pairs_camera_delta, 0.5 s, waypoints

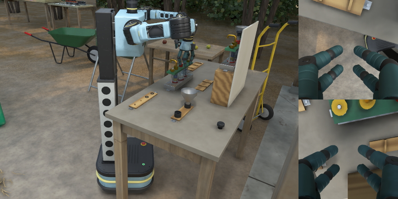R 216 -220 1428, -3 89 46, 69 -32 65, 30, tips 18 -23 131, 19 23 131, -19 23 131, -19 -23 131. L 233 -414 1858, -3 89 45, -30 42 -86, 16, tips 18 16 131, 19 -16 131, -19 -16 131, -19 16 131. Base. Camera 1481, 3 -89 -46

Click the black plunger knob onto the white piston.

R: position x=+56 y=+119 z=-137 rotation rx=-1.3 ry=+33.1 rz=+16.9 grip=+1 thumb thumb_x=+0 thumb_y=+1 thumb_z=+0 index index_x=+0 index_y=+1 index_z=+0 middle middle_x=+0 middle_y=+1 middle_z=+0 ring ring_x=+0 ring_y=-1 ring_z=+0 | L: position x=+0 y=+0 z=+0 rotation rx=+0.1 ry=+0.0 rz=+0.0 thumb thumb_x=+0 thumb_y=+0 thumb_z=+0 index index_x=+0 index_y=+1 index_z=+0 middle middle_x=+0 middle_y=+0 middle_z=+0 ring ring_x=+0 ring_y=+0 ring_z=+0 | base forward=+0 left=+0 turn_left=+0.0
